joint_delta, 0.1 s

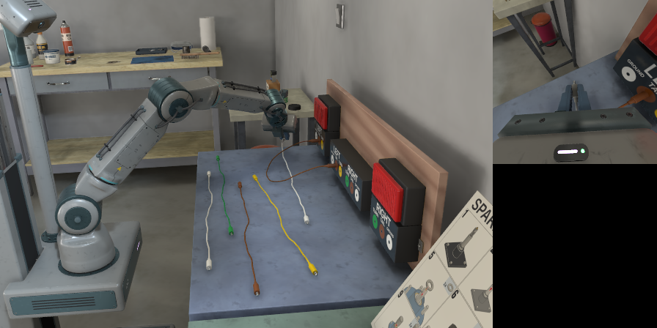R joints -11 40 24 71 22 39 -56, 671 401 69, 26 66 -71, 93 -37 -1, 10. Torso joints 280. Base. Camera 457 -1149 589, 5 93 -37, 100 -6 -4

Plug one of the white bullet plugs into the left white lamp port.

R458471446531489441595490 B500500500
